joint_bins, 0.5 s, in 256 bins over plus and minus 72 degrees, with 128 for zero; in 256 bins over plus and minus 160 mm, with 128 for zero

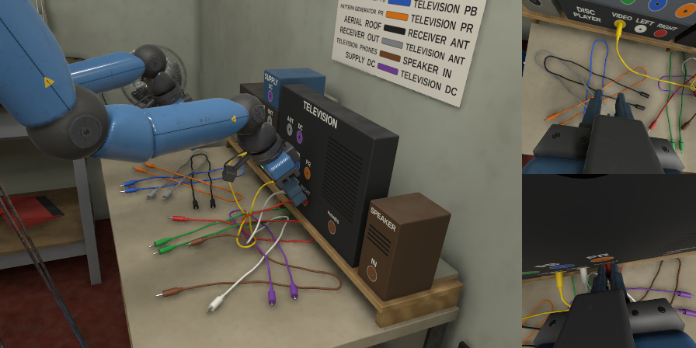R joints -24 19 68 -16 -58 30, 630 -25 882, 55 -1 -84, -1 -100 0, 11. L joints 11 -6 106 5 -76 -12, 487 277 905, 43 0 -90, -1 -100 0, 27. Torso joints 785. Base. Camera 236 -730 1308, 36 83 -43, 92 -38 5

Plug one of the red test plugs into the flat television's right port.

127 124 133 128 126 129 0 128 127 129 128 128 128 74 128 129 128 128
